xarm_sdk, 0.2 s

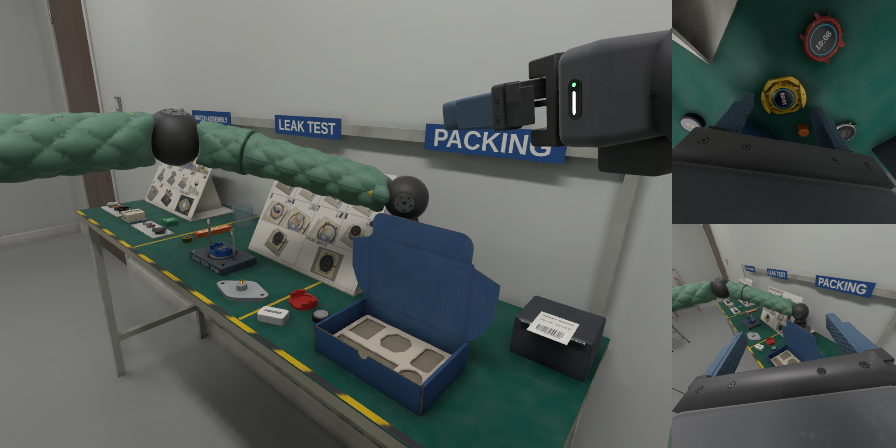R 581 -453 436, 58 81 -10, 81 -56 15, 110. L 887 -155 44, 0 0 -100, 44 -90 0, 80. Base. Camera 255 -556 438, 69 65 -31, 69 -73 1
right.set_servo_cartesian([580.7, -453.1, 436.0, 125.2, -79.5, 109.5])
right.set_gripper_position(850)
left.set_servo_cartesian([886.6, -155.4, 44.4, -180.0, 0.0, 26.0])
left.set_gripper_position(617)
base.move(0.0, 0.0, 0.0)

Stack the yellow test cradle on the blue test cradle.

right.set_servo_cartesian([581.0, -453.3, 435.8, 125.0, -79.5, 109.7])
left.set_servo_cartesian([886.8, -155.0, 23.1, -179.9, -0.1, 26.0])
